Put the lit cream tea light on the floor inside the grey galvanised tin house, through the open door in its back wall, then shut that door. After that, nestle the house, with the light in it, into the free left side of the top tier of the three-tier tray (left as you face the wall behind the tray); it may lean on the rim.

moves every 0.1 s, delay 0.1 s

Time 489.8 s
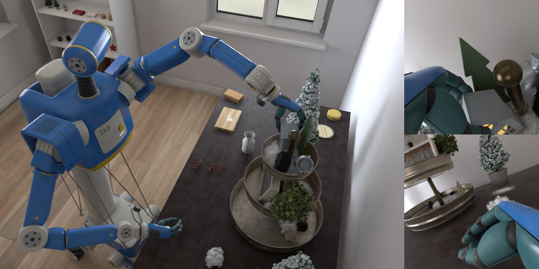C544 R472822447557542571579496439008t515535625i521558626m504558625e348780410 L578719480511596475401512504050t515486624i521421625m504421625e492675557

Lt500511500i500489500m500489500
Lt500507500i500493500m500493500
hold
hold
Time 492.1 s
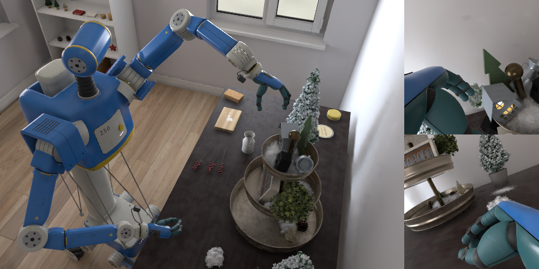C544 R472821447557542571579496439008t515535625i521558626m504558625e348780410 L558701493512596474401513504072t515497624i521410626m504410625e481664577

L488497507
L496498502
hold
hold
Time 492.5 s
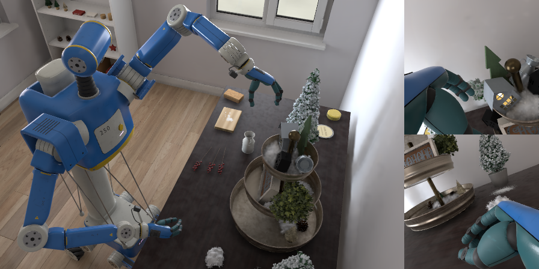C544 R472822447557542571579496439008t515535625i521558626m504558625e348780410 L556701495511596475401512504072t515497624i521410626m504410625e480664580

hold
hold
hold
hold
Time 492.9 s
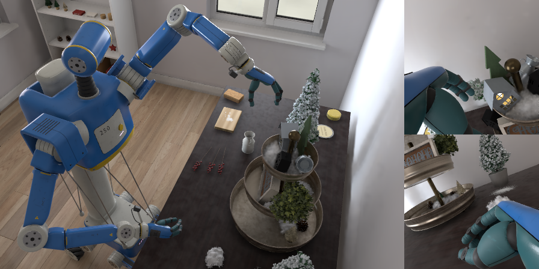C544 R472822447557542571579496439008t515535625i521558626m504558625e348780410 L556700495511596475401512504072t515497624i521410626m504410625e480664580

hold
hold
hold
hold
